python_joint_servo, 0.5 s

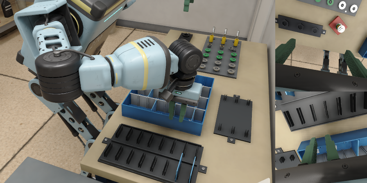R joints 133 56 -101 102 -83 88 -44, 514 -311 94, -1 0 -100, -100 1 1, 20. L joints 150 56 -92 115 -65 103 -118, 419 261 245, -1 0 -100, 0 -100 0, 110. Torso joints 360. Base. Camera 605 -908 631, -27 75 -60, 94 34 0
right.servo_j([2.319, 0.975, -1.765, 1.788, -1.449, 1.536, -0.762])
right.gripper.move(0.020)
left.servo_j([2.612, 0.972, -1.606, 2.015, -1.134, 1.796, -2.053])
left.gripper.move(0.110)
torso.move(0.360)
base.move(0.000, 0.000, 0.000)

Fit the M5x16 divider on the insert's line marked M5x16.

right.servo_j([2.294, 1.048, -1.786, 1.510, -1.472, 1.538, -1.111])
left.servo_j([2.609, 0.972, -1.607, 2.015, -1.136, 1.794, -2.053])
torso.move(0.361)
